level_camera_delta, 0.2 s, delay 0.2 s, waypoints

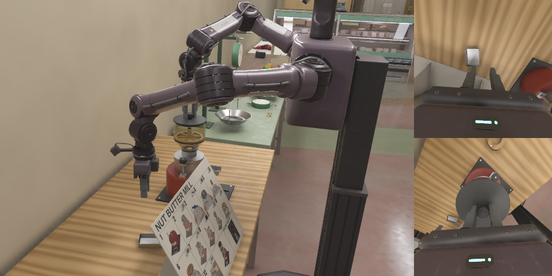R -51 443 1343, 0 100 0, 87 0 50, 26. L -180 606 1046, 0 100 0, 1 0 100, 30. Base. Camera 780, 1 37 93, 100 -3 0

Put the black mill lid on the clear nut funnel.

R500516501500502500474 L500500500500500501500 B501500500
